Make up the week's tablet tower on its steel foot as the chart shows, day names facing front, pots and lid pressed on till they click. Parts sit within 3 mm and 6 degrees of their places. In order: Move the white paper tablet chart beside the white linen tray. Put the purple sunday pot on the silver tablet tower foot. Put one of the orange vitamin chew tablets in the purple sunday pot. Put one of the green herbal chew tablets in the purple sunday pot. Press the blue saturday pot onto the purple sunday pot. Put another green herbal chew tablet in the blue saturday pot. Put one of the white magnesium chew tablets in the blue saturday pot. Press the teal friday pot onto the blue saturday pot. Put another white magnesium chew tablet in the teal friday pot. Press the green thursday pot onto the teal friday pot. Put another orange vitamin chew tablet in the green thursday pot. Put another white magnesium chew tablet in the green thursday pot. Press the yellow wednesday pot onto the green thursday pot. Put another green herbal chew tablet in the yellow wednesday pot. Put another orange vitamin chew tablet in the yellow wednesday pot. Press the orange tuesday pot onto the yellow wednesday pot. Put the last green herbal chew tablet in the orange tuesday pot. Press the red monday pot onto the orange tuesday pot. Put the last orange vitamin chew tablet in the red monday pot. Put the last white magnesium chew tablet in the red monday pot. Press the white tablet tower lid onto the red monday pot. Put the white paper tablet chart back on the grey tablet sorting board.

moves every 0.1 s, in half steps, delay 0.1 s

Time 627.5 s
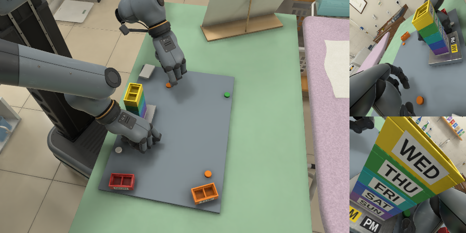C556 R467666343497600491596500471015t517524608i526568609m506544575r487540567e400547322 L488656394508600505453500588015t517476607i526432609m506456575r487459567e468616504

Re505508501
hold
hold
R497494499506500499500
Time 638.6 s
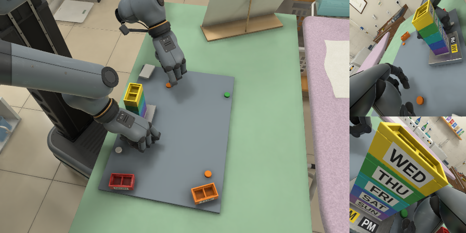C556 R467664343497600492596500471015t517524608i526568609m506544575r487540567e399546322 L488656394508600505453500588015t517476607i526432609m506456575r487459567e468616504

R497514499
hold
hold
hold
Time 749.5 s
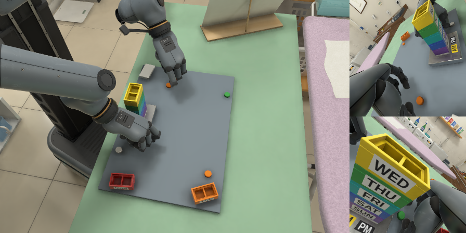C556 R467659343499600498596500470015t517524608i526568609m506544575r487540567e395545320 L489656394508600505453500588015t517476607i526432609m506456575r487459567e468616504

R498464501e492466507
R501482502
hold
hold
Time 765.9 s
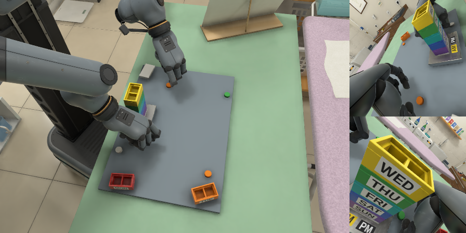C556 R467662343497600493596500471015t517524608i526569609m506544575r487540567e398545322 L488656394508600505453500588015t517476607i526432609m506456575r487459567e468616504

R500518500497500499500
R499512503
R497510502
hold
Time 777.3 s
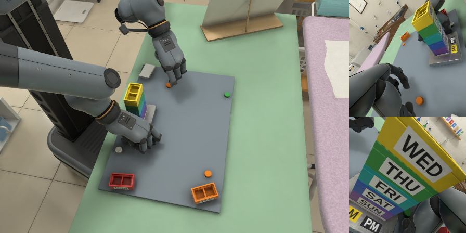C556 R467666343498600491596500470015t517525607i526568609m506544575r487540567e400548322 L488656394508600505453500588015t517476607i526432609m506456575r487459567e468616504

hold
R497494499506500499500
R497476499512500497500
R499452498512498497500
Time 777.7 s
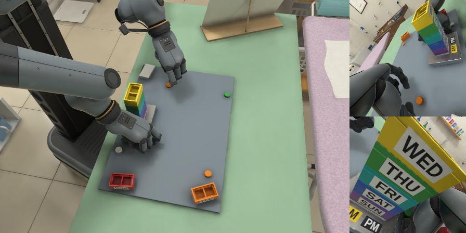C556 R467666343498600493595500470015t517525608i526568609m506544575r487540567e399548322 L488656394508600505453500588015t517476607i526432609m506456575r487459567e468616504

R499438498511498498500
R500444500506500499500
R500462500
R500482500
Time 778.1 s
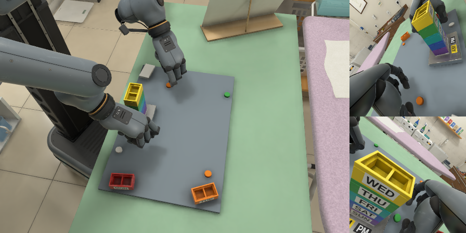C556 R467655343500600500596500471015t517524608i526569609m506544575r487540567e393540321 L488656394508600505453500588015t517476607i526432609m506456575r487459567e468616504

hold
hold
hold
R501516502496500500500
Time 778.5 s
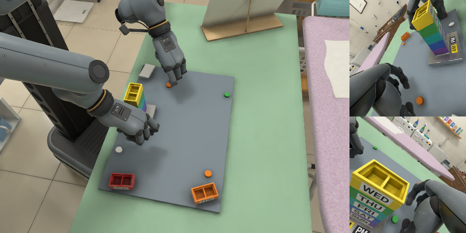C556 R467653343499600500596501471015t517524608i526569609m506544575r487540567e392538321 L488656394508600505453500588015t517476607i526432609m506456575r487459567e468616504

R501534502492500502500
R501550502490500503500e533534504
R502554499489500502500e534538506
R500544500491500501500
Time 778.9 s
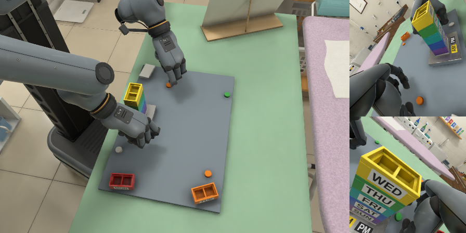C556 R467659343498600495596501471015t517524608i526569609m506544575r487540567e396542322 L488656394508600505453500588015t517476607i526432609m506456575r487459567e468616504

R498528501
R500518500
R500514500
R498510501498500501500
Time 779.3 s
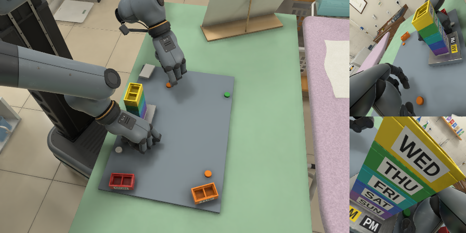C556 R467666343498600491596500471015t517524608i526568609m506544575r487540567e400548322 L488656394508600505453500588015t517476607i526432609m506456575r487459567e468616504

hold
hold
R497494499507500500500
R497476499512500497500
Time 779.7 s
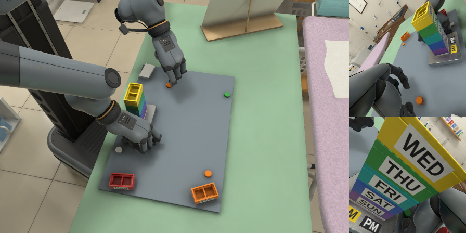C556 R467666343498600491596499471014t517525607i526568608m506544575r487540567e400548322 L488656394508600505453500588015t517476607i526432609m506456575r487459567e468616504

R501452497512500497500
R499438498511500498500
R500446500506500499500
R501462502
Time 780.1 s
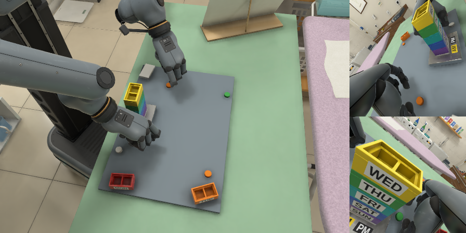C556 R467658343499600499596500470015t517524608i526568609m506544575r487540567e395541321 L488656394508600505453500588015t517476607i526432609m506456575r487459567e468616504

R500482500
hold
R500500500
hold
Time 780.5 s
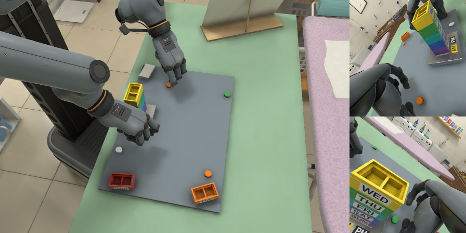C556 R467653343499600500596501470015t517524608i526568609m506544575r487540567e393537321 L488656394508600505453500588015t517476607i526432609m506456575r487459567e468616504

R500502500
R499516503496500500500
R499534503492500502500
R500548500490500503500
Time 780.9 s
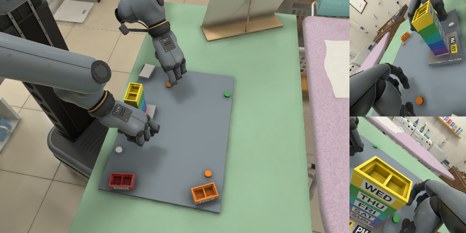C556 R467655343499600498596500471015t517524608i526568609m506544575r487540567e394538322 L488656394508600505453500588015t517476607i526432609m506456575r487459567e468616504

R501552502489500502500
R501542502491500501500
R500528500496500500500
R500518500
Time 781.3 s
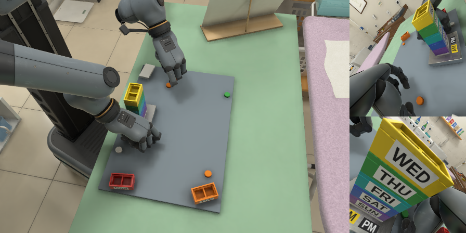C556 R467665343497600492596500471015t517524608i526568609m506544575r487540567e399546322 L488656394508600505453500588015t517476607i526432609m506456575r487459567e468616504

R498514501
hold
R498508501498500501500
R498508501
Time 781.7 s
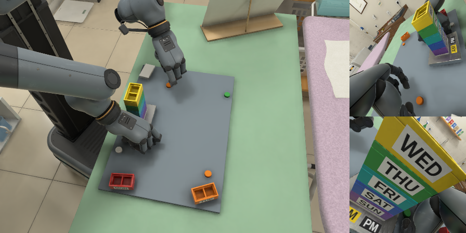C556 R467666343498600491596499470014t517525607i526568609m506544575r487540567e400549322 L488656394508600505453500588015t517476607i526432609m506456575r487459567e468616504

hold
R498506501
R497492499506500499500
R497476499511500498500
R499452498512500497500e478456499
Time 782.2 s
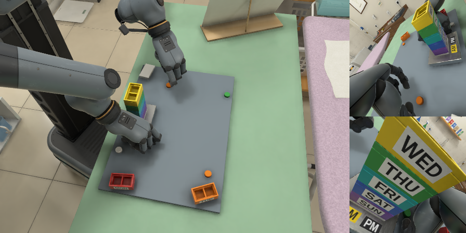C556 R467666343498600493596500470015t517525608i526568609m506544575r487540567e399548322 L488656394508600505453500588015t517476607i526432609m506456575r487459567e468616504

R499438498511498498500
R500444500506498499500
R501464502
R500484500
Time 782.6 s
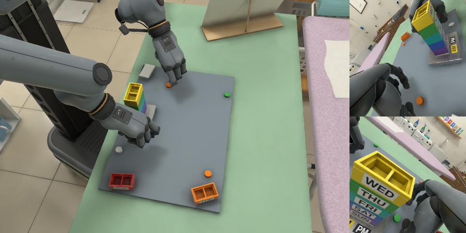C556 R467655343500600500596500471015t517524608i526569609m506544575r487540567e394539322 L488656394508600505453500588015t517476607i526432609m506456575r487459567e468616504

hold
hold
R500498500
R500500500
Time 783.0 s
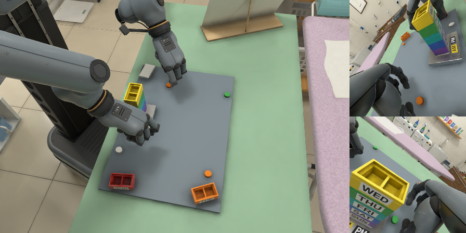C556 R467653343499600500596500471015t517524608i526569609m506544575r487540567e393537322 L488656394508600505453500588015t517476607i526432609m506456575r487459567e468616504

R501516502497500502500
R501534502492500502500
R499548503489500502500
R500554500491502501500
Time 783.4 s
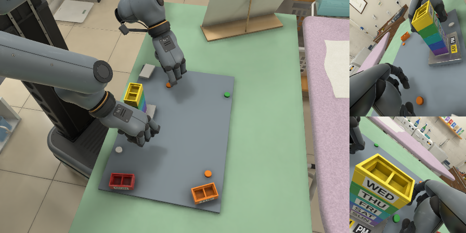C556 R467656343498600497596501471015t517524608i526569609m506544575r487540567e395539322 L488656394508600505453500588015t517476607i526432609m506456575r487459567e468616504

R500544500494502501500
R498528501494500501500
R499518503
R499514503
